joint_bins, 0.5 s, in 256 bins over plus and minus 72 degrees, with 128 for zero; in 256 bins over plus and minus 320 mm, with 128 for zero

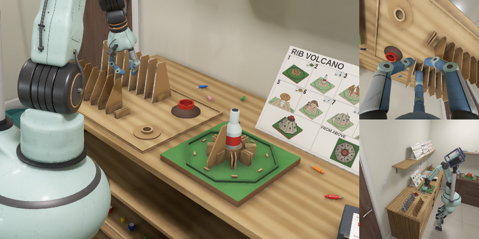R joints -37 15 119 -23 32 -37, 376 241 988, 22 0 -98, -2 100 -1, 27, tips 0 -22 147, 18 11 147, -18 11 146. Torso joints 287. Base. Camera -453 -856 1567, 61 63 -49, 73 -69 3

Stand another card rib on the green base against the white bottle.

116 143 115 123 130 144 48 128 128 128 128 128 128 128 128 128 128 128 128 128
